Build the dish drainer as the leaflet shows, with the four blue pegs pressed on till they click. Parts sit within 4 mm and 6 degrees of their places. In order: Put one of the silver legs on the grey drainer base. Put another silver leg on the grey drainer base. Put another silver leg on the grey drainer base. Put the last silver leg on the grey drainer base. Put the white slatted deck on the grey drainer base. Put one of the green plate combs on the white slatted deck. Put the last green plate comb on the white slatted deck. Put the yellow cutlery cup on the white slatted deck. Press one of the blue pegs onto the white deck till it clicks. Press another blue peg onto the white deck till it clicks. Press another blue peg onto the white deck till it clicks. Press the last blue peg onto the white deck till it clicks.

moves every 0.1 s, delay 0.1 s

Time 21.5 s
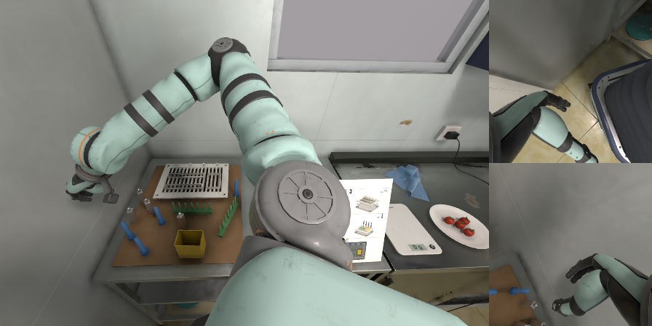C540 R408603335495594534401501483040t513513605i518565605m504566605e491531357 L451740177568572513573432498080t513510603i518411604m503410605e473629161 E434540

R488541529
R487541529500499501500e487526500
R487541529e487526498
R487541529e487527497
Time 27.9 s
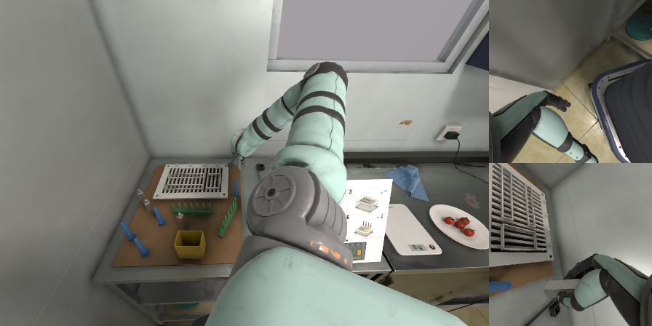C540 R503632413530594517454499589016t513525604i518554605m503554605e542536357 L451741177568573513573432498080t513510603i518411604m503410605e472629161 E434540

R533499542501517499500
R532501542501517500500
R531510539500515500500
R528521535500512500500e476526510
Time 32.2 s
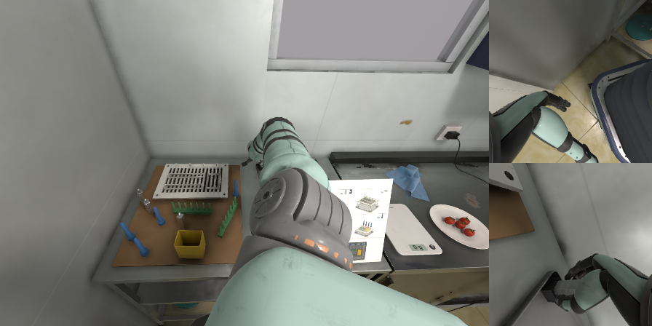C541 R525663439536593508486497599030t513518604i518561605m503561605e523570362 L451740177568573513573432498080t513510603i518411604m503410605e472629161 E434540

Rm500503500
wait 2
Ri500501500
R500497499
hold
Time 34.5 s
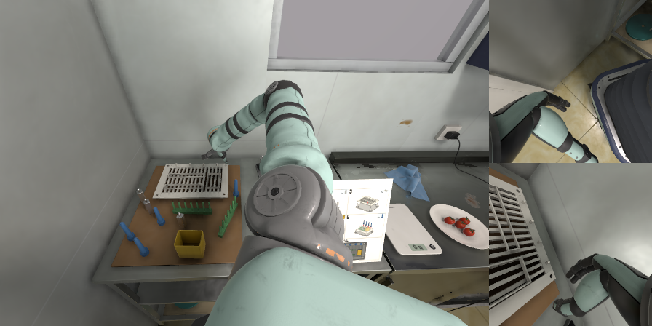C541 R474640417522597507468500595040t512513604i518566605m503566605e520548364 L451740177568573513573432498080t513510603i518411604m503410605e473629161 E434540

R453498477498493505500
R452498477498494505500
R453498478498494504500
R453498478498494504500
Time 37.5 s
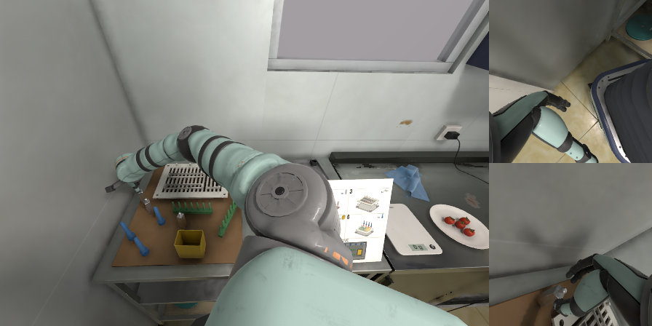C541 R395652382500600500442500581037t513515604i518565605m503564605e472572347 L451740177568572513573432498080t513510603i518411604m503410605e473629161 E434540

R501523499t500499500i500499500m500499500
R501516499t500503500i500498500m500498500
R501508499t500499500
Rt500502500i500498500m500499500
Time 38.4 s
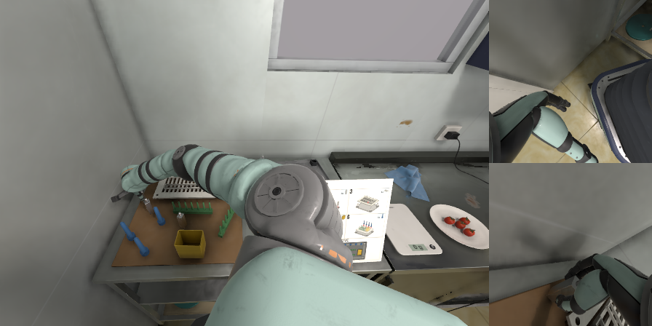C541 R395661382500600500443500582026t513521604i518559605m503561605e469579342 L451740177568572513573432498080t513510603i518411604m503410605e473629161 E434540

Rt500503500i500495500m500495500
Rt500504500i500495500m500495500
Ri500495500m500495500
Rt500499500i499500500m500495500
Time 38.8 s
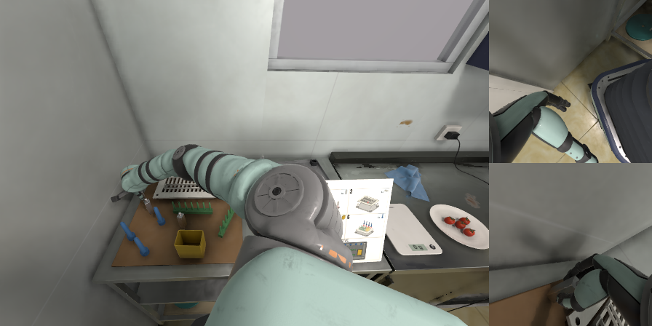C541 R395661382500600500443500582018t513524604i518554606m503555605e469579342 L451740177568572513573432498080t513510603i518411604m503410605e473629161 E434540

Rt500501499i500498499m500499499
Rt500507498i500496499m500499499
Rt501512497i500493498m500499499
Rt501512497i500493498m500497499
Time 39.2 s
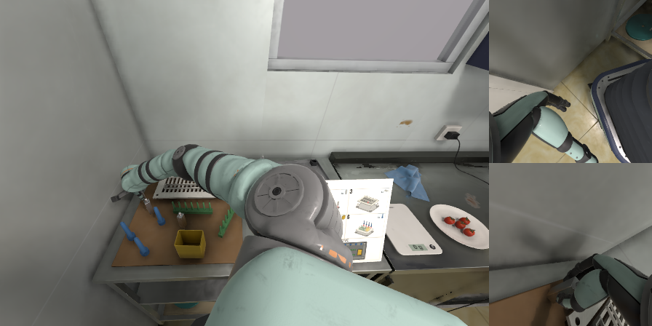C541 R395661382500600500443500582017t513524604i518553605m503554605e469579342 L451740177568572513573432498080t513510603i518411604m503410605e473629161 E434540

hold
hold
R501486500i499493498
R503474501e507476515
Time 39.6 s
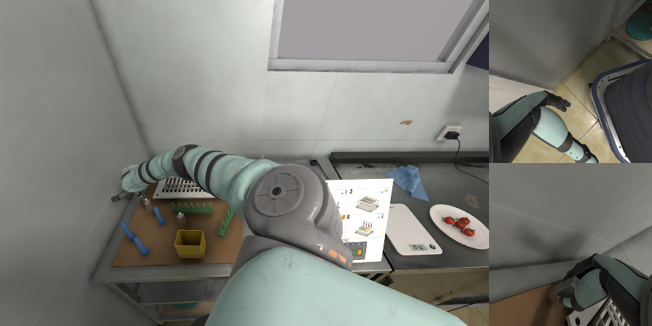C541 R396660382500600500443500582016t513525604i518553605m503554605e469579342 L451740177568572513573432498080t513510603i518411604m503410605e473629161 E434540

R512466505500502500500
R522462511500505500500
R533467518500510500500
R541475523499515500500
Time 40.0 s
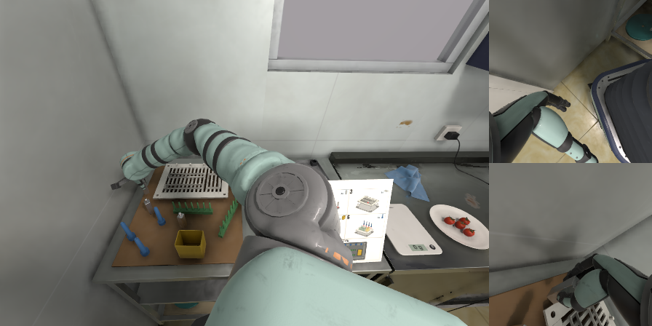C540 R402646386500600501447499585016t513525604i518553605m503554605e476566351 L451740177568572513573432498080t513510603i518411604m503410605e473629161 E434540

R544479525500517500500
R545479526500517500500
R545479526500517500500e527480512
R545480525500518500500
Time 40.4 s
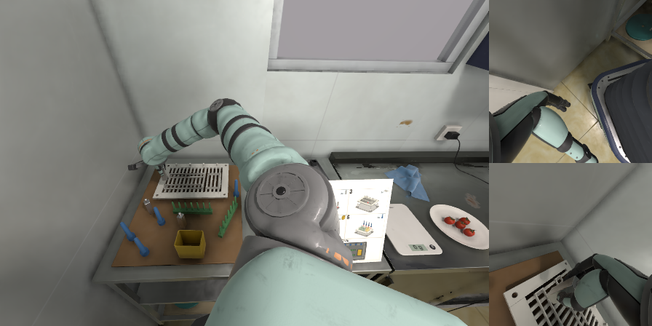C541 R423636399499600501473499596016t513525604i518553605m503554605e493555360 L451740177568572513573432498080t513510603i518411604m503410605e473629161 E434540

R544479525500518500500
R544479524500516499500
R540482522500512499500
R532485518500507499500
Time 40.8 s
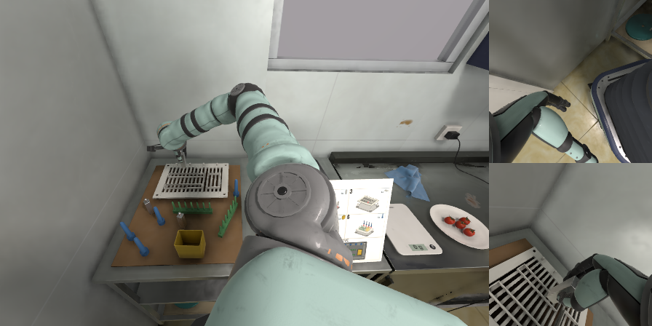C541 R442628409499600501496499600016t513525604i518553605m503554605e505548363 L451740177568572513573432498080t513510603i518411604m503410605e473629161 E434540

R519490510500503500500
hold
hold
hold
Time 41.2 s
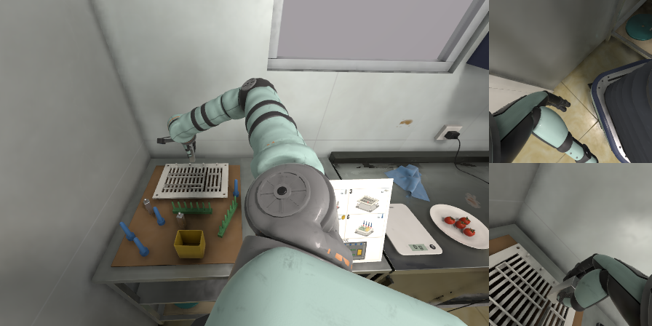C541 R446626412499600501499499600016t513525604i518553605m503554605e508547363 L451740177568573513573432498080t513510603i518411604m503410605e473629161 E434540

hold
hold
B498499500
B493497501
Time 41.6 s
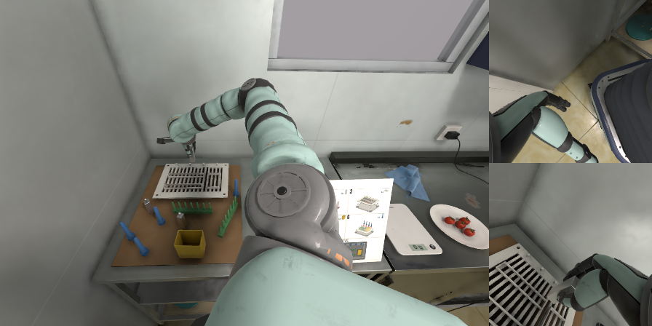C541 R446626412499600501499499600016t513525604i518553605m503554605e509547363 L452740177568572513573432498080t513510603i518411604m503410605e474629161 E434540

B486493502
B479490503
B472486504
B465483505
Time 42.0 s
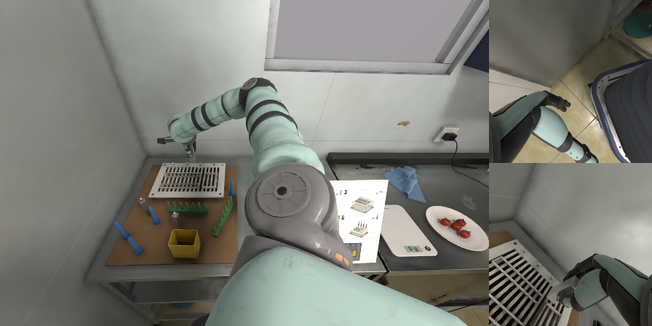C541 R447626412499600501499499600016t513525604i518553605m503554605e510546363 L453740177568572513573432498080t513510603i518411604m503410605e475629161 E434540

B459480506
B453478507
B449475508
B445473508
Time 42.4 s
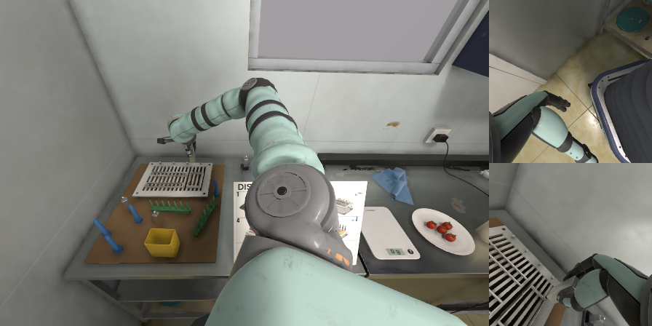C541 R447626412499600501499499600016t513525604i518553605m503554605e509546364 L452740177568572513573432498080t513510603i518411604m503410605e474629161 E434540

B442472508
B439471509
B438470509
B438469509
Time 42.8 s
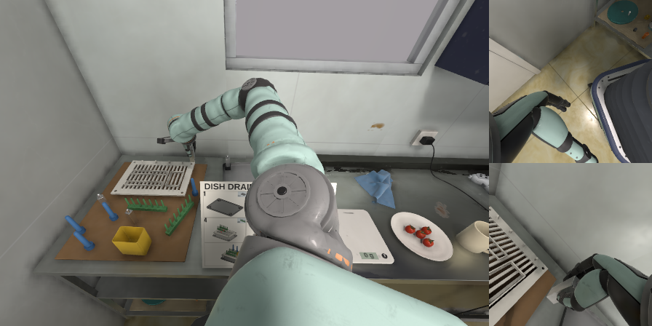C541 R446626412499600501499499600016t513525604i518553605m503554605e509547363 L451740177568572513573432498080t513510603i518411604m503410605e473629161 E434540

B438470509
B439471509
B442472509
B446473508
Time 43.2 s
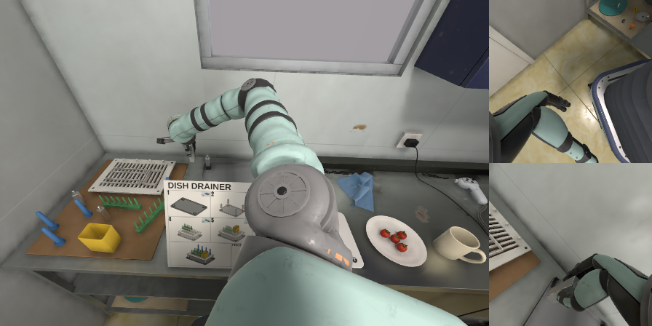C541 R446626412499600501499499600016t513525604i518553605m503554605e504547363 L451740177568573513573432498080t513510603i518411604m503410605e469629161 E434540

B449475507
B454478507
B459481506
B465483505
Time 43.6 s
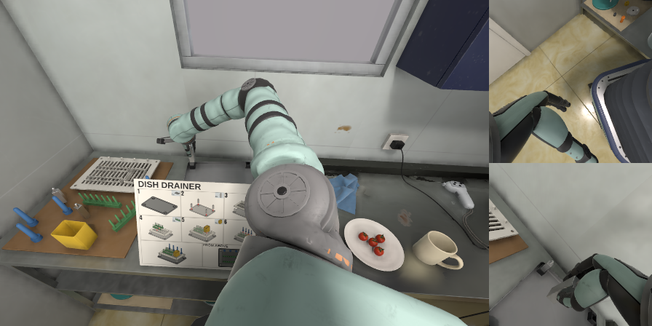C541 R446626412498600501499499600016t513525604i518553605m503554605e507547363 L450740177567573513573432498080t513510603i518411604m503410605e472629161 E434540

B472486504
B479490503
B486493502
B493497501
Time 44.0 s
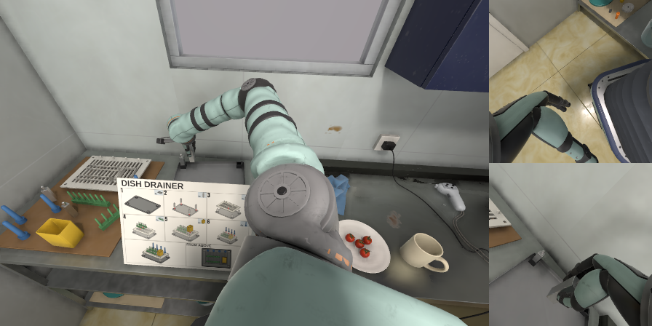C541 R446626412498600501499499600016t513525604i518553605m503554605e506547363 L450740177567573513574432498080t513510603i518411604m503410605e471629161 E434540

hold
hold
hold
hold
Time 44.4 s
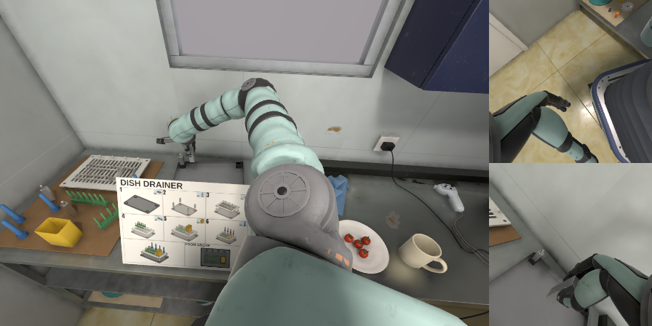C541 R446626412499600501499499600016t513525604i518553605m503554605e509547363 L451740177568572513573432498080t513510603i518411604m503410605e473629161 E434540

hold
hold
hold
hold
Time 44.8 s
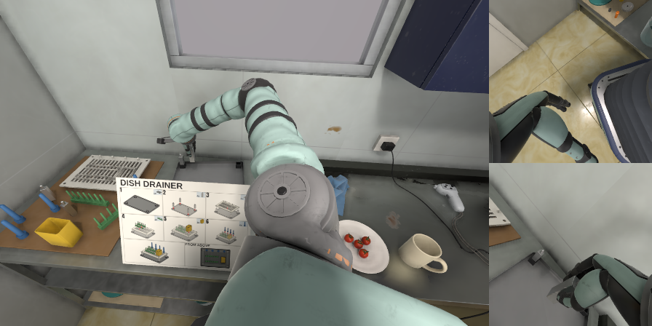C541 R446626412499600501499499600016t513525604i518553605m503554605e508547363 L451740177568573513573432498080t513510603i518411604m503410605e473629161 E434540

E505499
E524495
E555490
E585484
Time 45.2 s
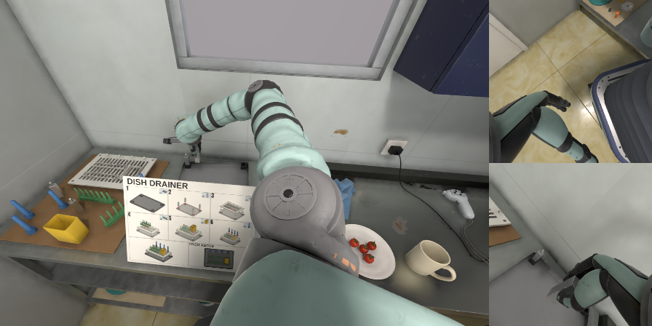C540 R456626415499600501504499600016t513525604i518553605m503554605e516547362 L448740180568572509573432494080t513510603i518411604m503410605e469629162 E437540

E600482
E594483
E568488
hold
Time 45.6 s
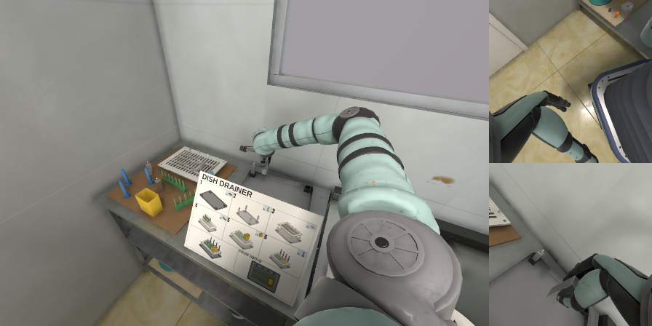C536 R538628414500600502546499589016t513525604i518553605m503554605e569548342 L431741205566572479564432464080t513510603i518411604m503410605e443630180 E462535

hold
hold
hold
hold
hold
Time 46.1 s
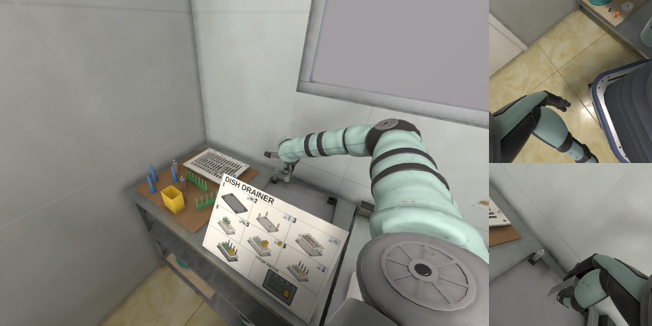C536 R548628412500600502551499586016t513525604i518553605m503554605e575548338 L430742208564573476562432460080t513510603i518411604m503410605e440630183 E466535

R502498499
R511501499
R521505499t501509498i500492498
R533509499
R542512499
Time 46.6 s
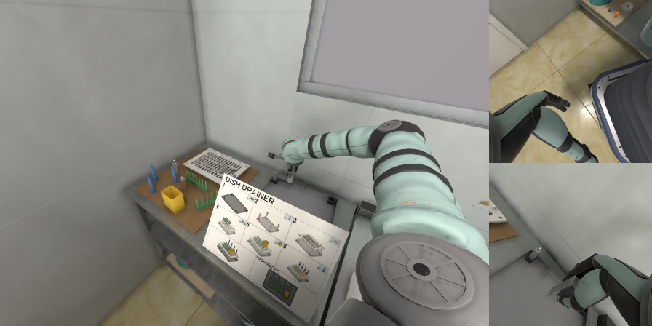C536 R554630412500600502551499586016t513525604i518553605m503553605e579549336 L430742208564572476562432460080t513510603i518411604m503410605e440630183 E466535

R546514499
R549514499
R549514499501499500500
R549514499
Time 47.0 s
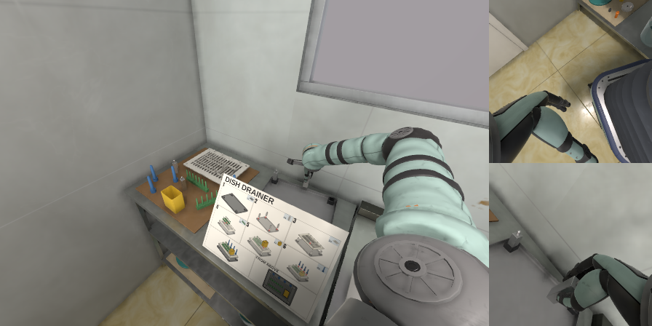C536 R575638412499600502551499586016t513524604i518552605m503553605e585552333 L430742208564573476562432460080t513510603i518411604m503410605e440630183 E466535

R548515499
R547515499
R543517500
R537518500
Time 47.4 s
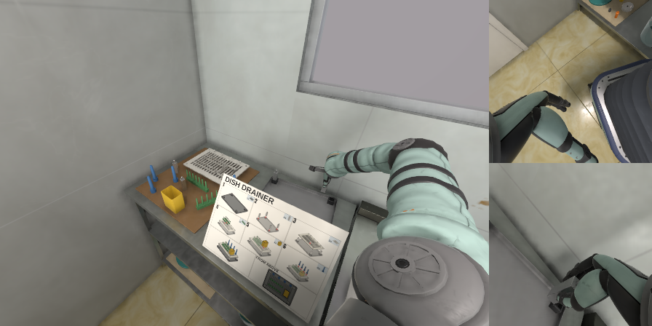C536 R596645412499600502550499587016t513524604i518552605m503553605e587559331 L430742208564573476562432460080t513510603i518411604m503410605e440630183 E466535

R524519499
R511518499
R502510500
hold
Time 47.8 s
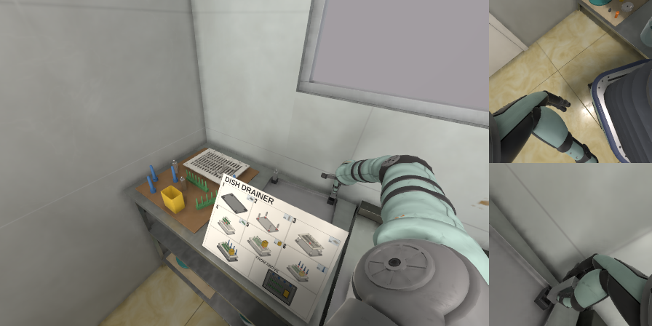C536 R605654412499600502550499587016t513524604i518552605m503553605e585567331 L429742208564573476562432460080t513510603i518411604m503410605e440630183 E466535

R499498499
R500498499501500500500
hold
R499498498
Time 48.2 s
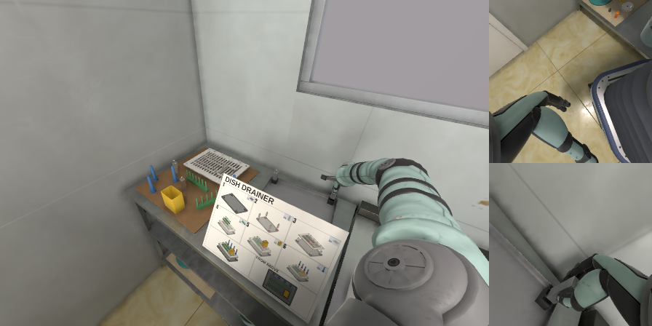C536 R605654412499600503550498587016t513524604i518552605m503553605e585568331 L430742208564573476562432460080t513510603i518411604m503410605e440630183 E466535

hold
hold
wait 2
R499497499
hold
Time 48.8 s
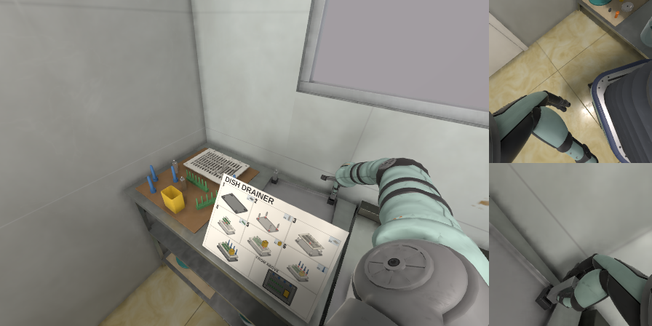C536 R605654412499600503550498587016t513524604i518552605m503553605e585567331 L430742208564573476562432460080t513510603i518411604m503410605e440630183 E466535

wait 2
R500500500499501500500t502511497i499492497
R500503501499501501500
R500506500
R500507499
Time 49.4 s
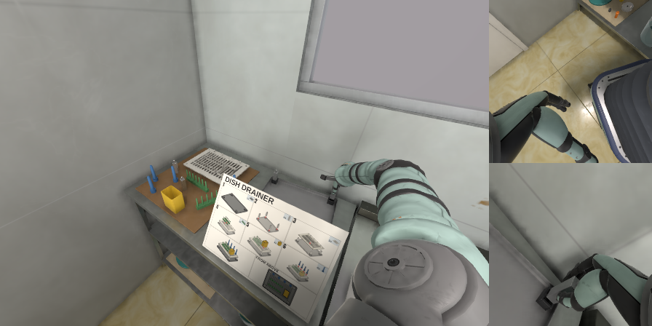C536 R605656412498600502551499586016t513524604i518552605m503553605e584571332 L430742208564573476562432460080t513510603i518411604m503410605e440630183 E466535

R499506499
R499507499
R500507499
R499507499
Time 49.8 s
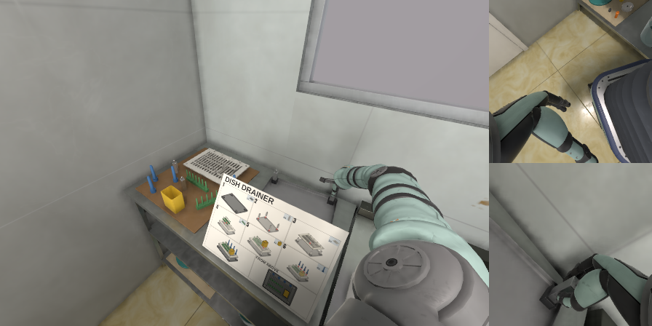C536 R605660413498600502551499586016t513524604i518552605m503553605e582575332 L430742208564573476562432460080t513510603i518411604m503410605e440630183 E466535

R499507499
R499506499
R500503499
hold
